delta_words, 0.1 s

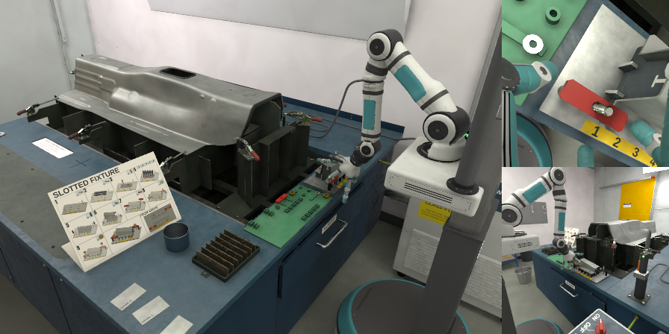R 383 933 1489, -41 85 34, 81 16 57, 91, tips 0 -52 146, 111 -36 131, 33 45 146, -30 42 147, -112 -36 130. Base. Camera 996, 0 50 87, 100 0 0

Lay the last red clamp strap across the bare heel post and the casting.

R close 2t500500500i502500498m498497500r500500500l500500500 B500500500
